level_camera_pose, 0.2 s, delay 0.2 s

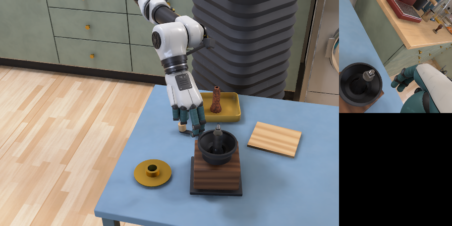R 37 712 876, 1 100 -2, 35 -2 -94, 54, tips 15 12 124, 24 81 126, 6 81 126, -10 40 66, -21 39 59. Base. Camera 902, -2 61 79, 100 3 0
R509678469501600498535498406054t500500500i500500500m500500500r500500500l500500500 B500500500

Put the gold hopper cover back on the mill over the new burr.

R487697471500600499509499400054m500499500l501500500
